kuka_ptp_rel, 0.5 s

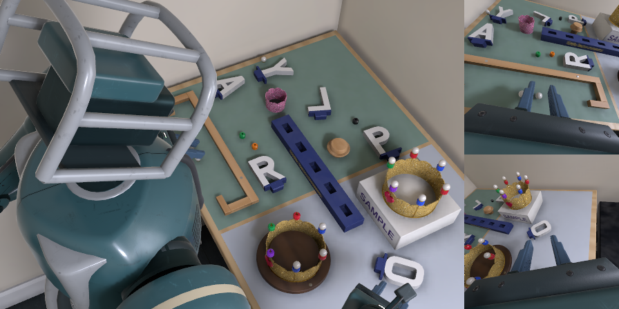R joints -5 54 -14 131 -143 48 16, 438 -219 142, 71 38 -59, 46 -89 -1, 36. L joints -53 6 21 136 -143 35 -22, 273 318 47, 79 -4 -61, -5 -100 0, 27. Torso joints 441. Base. Camera -2 -488 1145, 25 55 -80, 90 -43 -1

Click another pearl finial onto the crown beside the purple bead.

R: PTP_REL {A1 0.05, A2 -0.03, A3 -0.03, A4 -0.01, A5 -0.01, A6 0.05, A7 0.00}
L: PTP_REL {A1 0.72, A2 0.24, A3 -1.68, A4 -3.99, A5 0.46, A6 -3.26, A7 -1.88}
